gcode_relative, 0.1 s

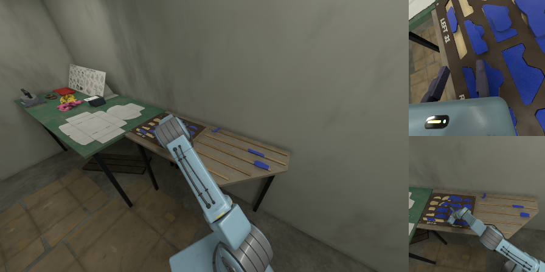R 828 79 65, 74 35 -57, 36 -93 -9, 53. Head -26 38. Camera 17 147 621, 71 -35 -62, -44 -90 0

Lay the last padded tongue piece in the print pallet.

G91 G1 X-19.5 Y-19.6 Z0.2 A-0.4 B0.1 C0.3 S53.3
